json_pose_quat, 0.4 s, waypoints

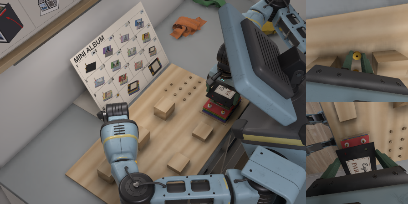R 371 -114 99, 0 -1 -100, 100 0 0, 103. L 567 267 23, 0 2 -100, -35 -94 -2, 24. Base. Camera 15 846 1224, 37 -53 -76, -82 -58 0
{"right": {"position": [0.371, -0.114, 0.099], "rotation": [0.003, 0.705, 0.709, -0.004], "gripper": 0.103}, "left": {"position": [0.567, 0.267, 0.023], "rotation": [0.010, -0.984, 0.175, 0.000], "gripper": 0.024}, "base": [0.000, 0.000, 0.000]}

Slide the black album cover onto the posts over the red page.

{"right": {"position": [0.372, -0.102, 0.075], "rotation": [0.011, 0.705, 0.709, -0.005], "gripper": 0.099}, "left": {"gripper": 0.018}}
